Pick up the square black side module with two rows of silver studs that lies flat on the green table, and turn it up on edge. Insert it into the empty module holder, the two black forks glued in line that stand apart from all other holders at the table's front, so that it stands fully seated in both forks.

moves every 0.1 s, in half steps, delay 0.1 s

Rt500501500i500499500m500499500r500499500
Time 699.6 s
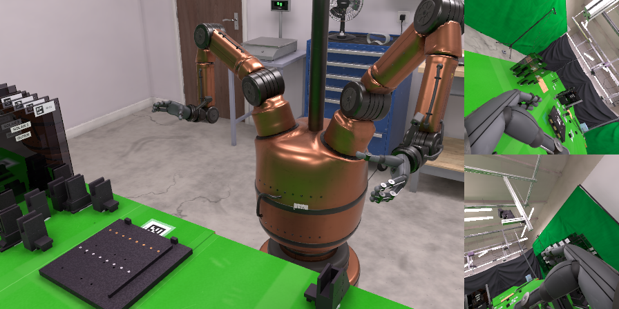C525 R438625612479492403413456522080t513490603i518589604m503590605r489590602e475569661 L567604445404483478485465592081t513510603i518411604m503411605r489410602e621539512

R503504486504498507500t500504501i500498501
R507508461511492517500t500510503i500495502m500497501r500499500
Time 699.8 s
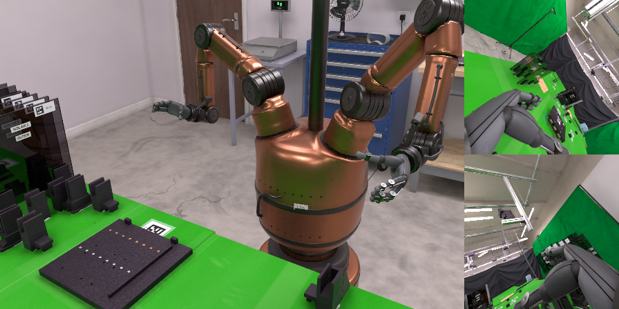C525 R438625612479492402413456522080t513490603i518588605m503589605r489589602e475569661 L567604445404483478485465592081t513510603i518411604m503411605r489410602e621539512

R512516431519486529500t500499500i500500501m500499500
R518522404527482541500t500497500
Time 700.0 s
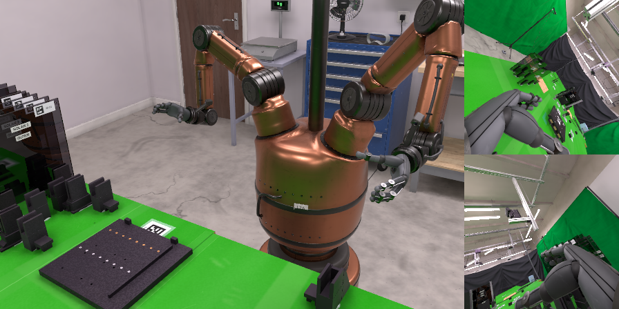C525 R439626607484496401416448516079t513495605i518586605m503588606r489589602e474571660 L567604446404483478485465592081t513510603i518411604m503411605r489410602e621539512

R521526388531480548500
R521526385532480549500
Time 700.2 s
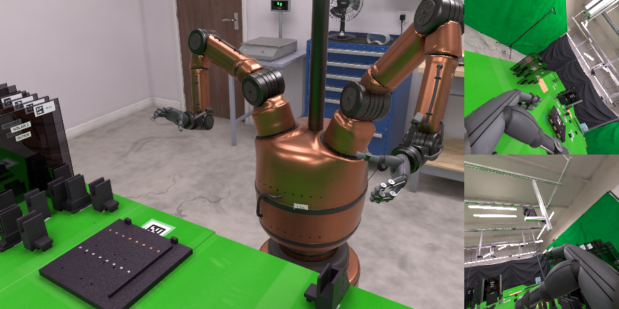C525 R442629595491504401426433504080t513492604i518587605m503588605r489589602e470574658 L567604445404483478485465592081t513510603i518411604m503411605r489410602e621539512

R521528385534478551500t500499500
R521528385535478552500e461510458
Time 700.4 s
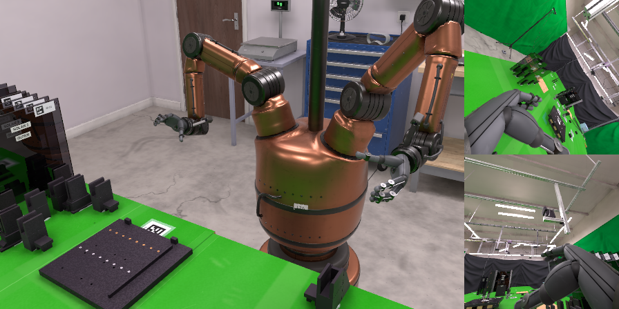C525 R444633583497515401440421490080t513491603i518587605m503588605r489589602e465577655 L567604445404483478485465592081t513510603i518411604m503411605r489410602e621539512

R520528386536478554500
R521530385536476554500
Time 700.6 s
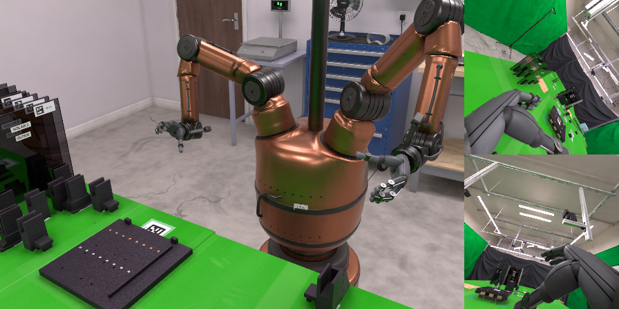C525 R447636570501527404458413475080t512491604i518587604m503588605r489589602e460578650 L567604445404483478485465592081t513510603i518411604m503411605r489410602e621539512

R521530388536476554500
R519530392536478554500
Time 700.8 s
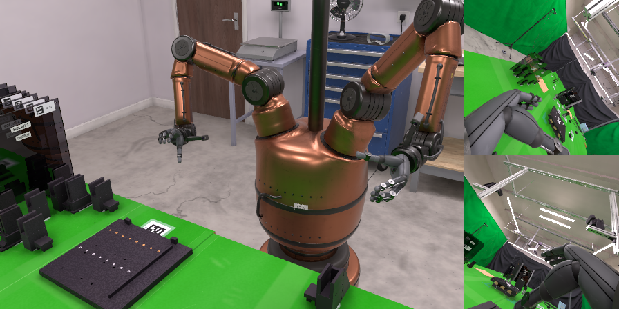C525 R449641558503540409479411460080t512491604i518587604m503588605r489589602e456578644 L567604445404483478485465592081t513510603i518411604m503411605r489410602e621539512

R518532393536478554500
R519534395535478555500
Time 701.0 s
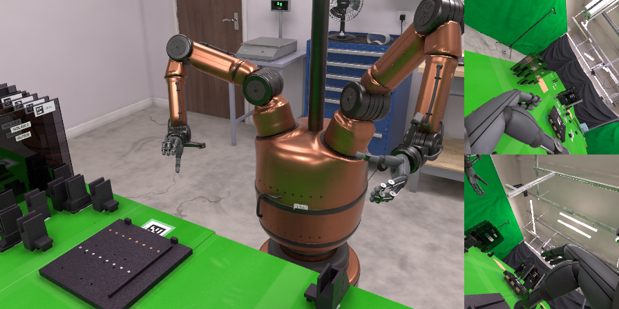C525 R451645546500553415501415447080t512491604i518587604m503588605r489589602e452576636 L567604445404483478485465592081t513510603i518411604m503411605r489410602e621539512

R519536397535478555500
R516536403536478554500e484486424
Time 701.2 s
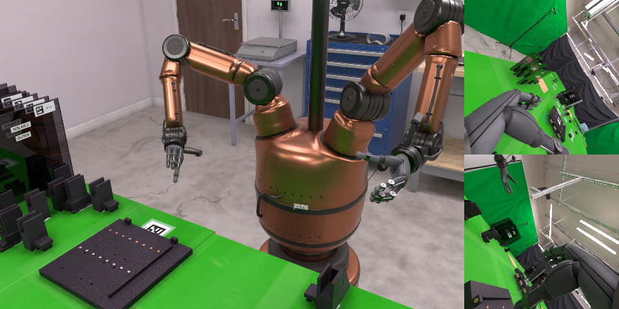C525 R453649535495563422523425438080t512491604i518587604m503588605r489589602e449575627 L567604445404483478485465592081t513510603i518411604m503411605r489410602e621539512

R515538404536476554500e487488419
R513542408536478554500e490492413
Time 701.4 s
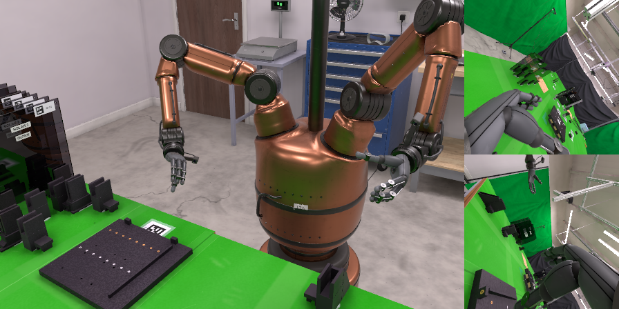C525 R454654524488571431543441432080t512491604i518587604m503588605r489589602e447574619 L567604445404483478485465592081t513510603i518411604m503411605r489410602e621539512

R512544413536478554500e495496406
R511548418536478554500
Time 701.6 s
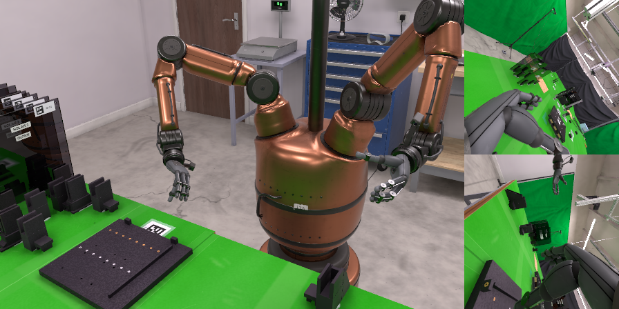C525 R455659515478576439559461430080t512491604i518587604m503588605r489589602e446573609 L567604445404483478485465592081t513510603i518411604m503411605r489410602e621539512

R510552423536478554500
R507558428536476554500
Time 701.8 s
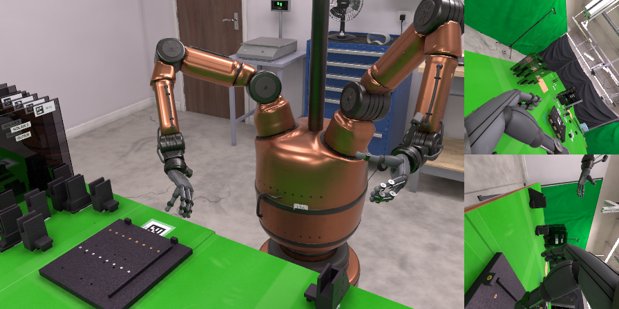C525 R455665506467579447571484432080t512491604i518587604m503588605r489589602e446573598 L567604445404483478485465592081t513510603i518411604m503411605r489410602e621539512

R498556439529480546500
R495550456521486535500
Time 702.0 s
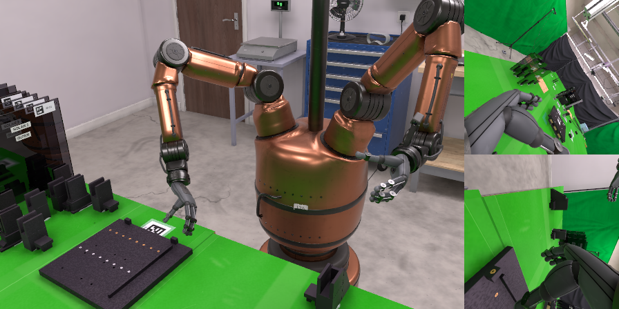C525 R455671499457578454578507438080t512491604i518587604m503588605r489589602e449571582 L567604445404483478485465592081t513510603i518411604m503411605r489410602e621539512

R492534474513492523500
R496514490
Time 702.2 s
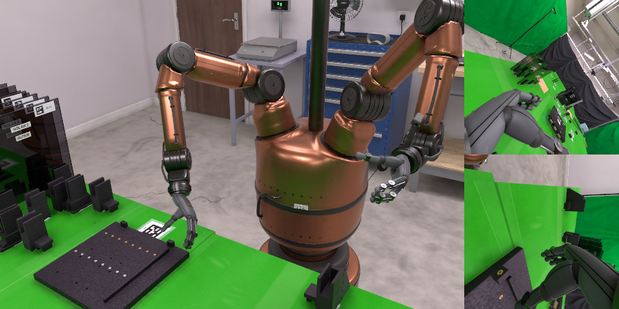C525 R454677495450575457579520443080t512491604i518587604m503588605r489589602e455570569 L567604445404483478485465592081t513510603i518411604m503411605r489410602e621539512

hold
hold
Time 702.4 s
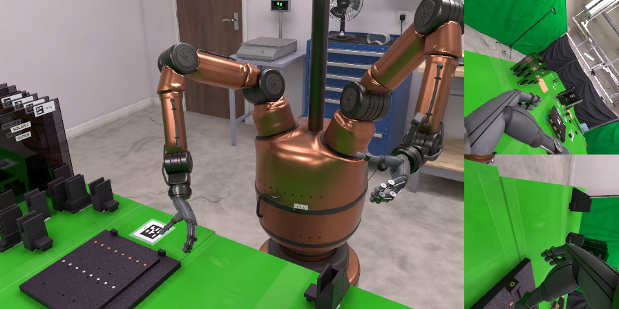C525 R454677494449575458579522443080t512491604i518587604m503588605r489589602e457570565 L567604445404483478485465592081t513510603i518411604m503411605r489410602e621539512

hold
R483500461500498500500
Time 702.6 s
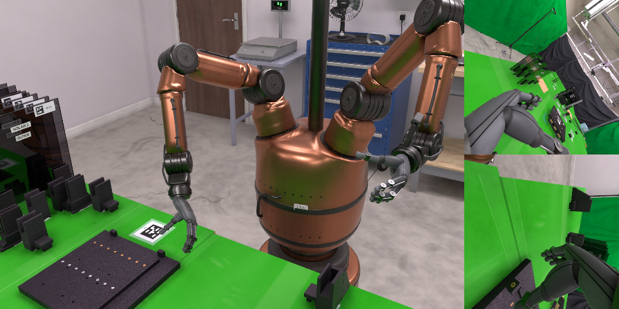C525 R454677494449575458579522443080t512491604i518587604m503588605r489589602e457570565 L567604445404483478485465592081t513510603i518411604m503411605r489410602e621539512

R466500425
R463500428
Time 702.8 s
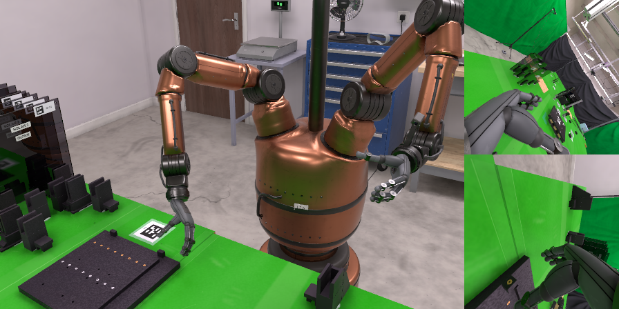C525 R451678488449575457580523444080t512491604i518587604m503588605r489589602e456573565 L567604446404483478485465592081t513510603i518411604m503411605r489410602e621539512

R473498451
R488498476 L501498501
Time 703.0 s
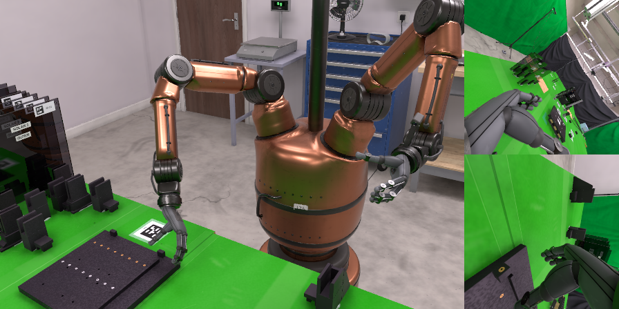C525 R448678481449575458580523444080t512491604i518587604m503588605r489589602e453580565 L567604445404483478485465592081t513510603i518411604m503411605r489410602e621539512

R497498491
hold
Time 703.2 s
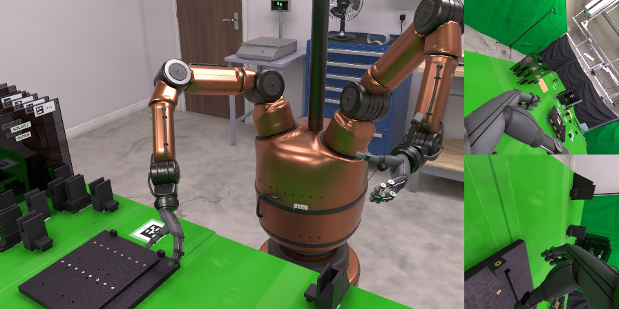C525 R447678479449575458580523444080t512491604i518587604m503588605r489589602e452583566 L567604445404483478485465592081t513510603i518411604m503411605r489410602e621539512

hold
hold
R493518498500498500500
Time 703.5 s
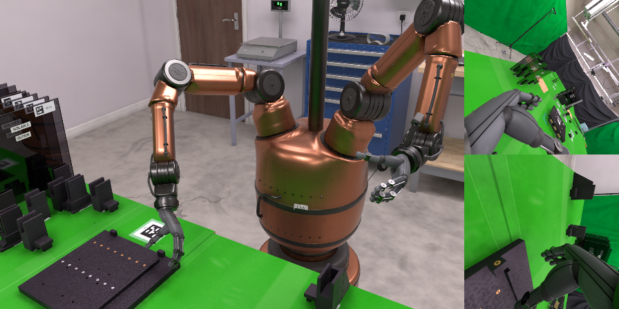C525 R447678479449575457580523444080t512491604i518587604m503588605r489589602e452583566 L567604445404483478485465592081t513510603i518411604m503411605r489410602e621539512

R487538495
R489542497500498500500
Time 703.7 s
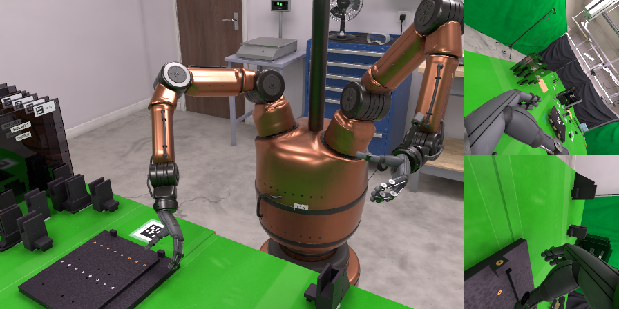C525 R446680479449575457580523444080t512491604i518587604m503588605r489589602e451586566 L567604445404483478485465592081t513510603i518411604m503411605r489410602e621539512

R496532498500498500500
R500522500
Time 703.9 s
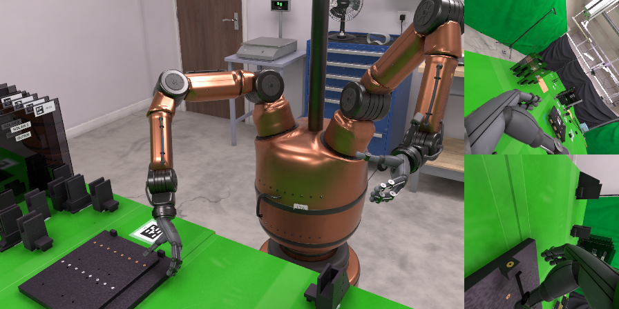C525 R445685478449575457580523445080t512491604i518587604m503588605r489589602e449592567 L567604445404483478485465592081t513510603i518411604m503411605r489410602e621539512

R500514500
R500506500
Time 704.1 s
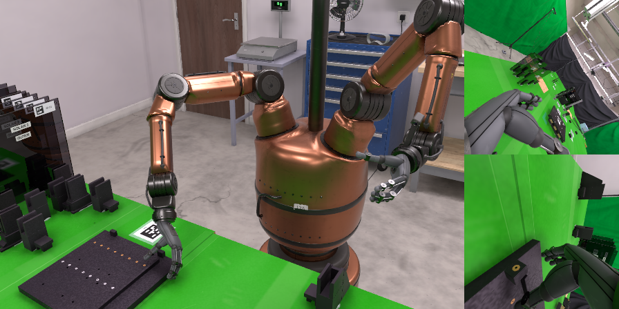C525 R445687478449575457581523445080t512491604i518587604m503588605r489589602e449594567 L567604445404483478485465592081t513510603i518411604m503411605r489410602e621539512

hold
hold
